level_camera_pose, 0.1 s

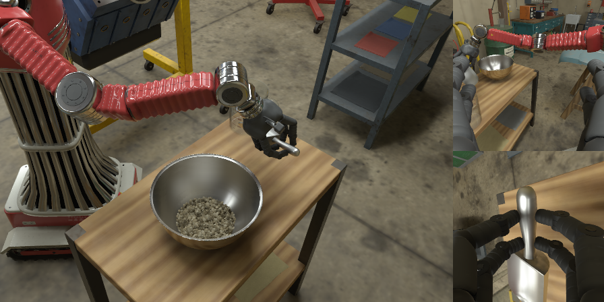R 180 659 723, 60 79 10, -62 54 -56, 13, tips 18 -15 144, 18 14 145, -18 13 144, -18 -12 144. L -114 412 1260, -18 7 -98, -98 0 18, 126, tips 18 74 147, 18 -74 147, -18 -74 147, -18 74 147. Camera 828, 4 69 72, 100 -6 0
R545665431560579510438554444013t500500500i500500500m500500500r500500500 L471603565482507402402500518126t500500500i500500500m500500500r500500500

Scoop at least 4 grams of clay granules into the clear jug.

R541654421568573509449556434000t500530481i500457470m500458470r500540471
